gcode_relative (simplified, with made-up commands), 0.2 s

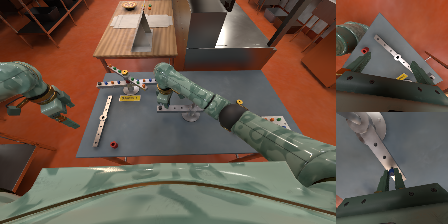R 451 -8 105, 0 -5 -100, -94 35 -2, 15. L 354 394 187, 0 -2 -100, 87 50 0, 110. Base. Camera 102 -2 617, 51 -1 -86, -3 -100 0

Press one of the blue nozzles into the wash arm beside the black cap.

T1 G91 G1 X-0.6 Y0.0 Z-10.0 A0.0 B0.0 C0.0 S0.4
